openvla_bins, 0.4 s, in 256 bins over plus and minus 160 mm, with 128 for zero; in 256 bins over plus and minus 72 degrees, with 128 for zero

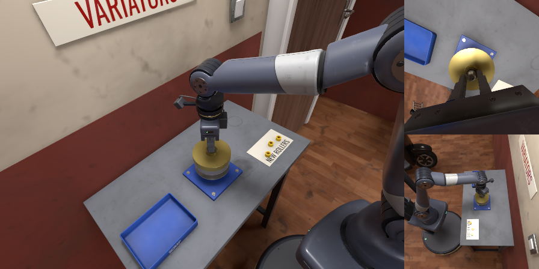R 27 29 641, 6 70 71, 4 -71 70, 27. Camera 631, -6 -70 -71

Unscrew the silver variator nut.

128 128 128 133 191 192 63
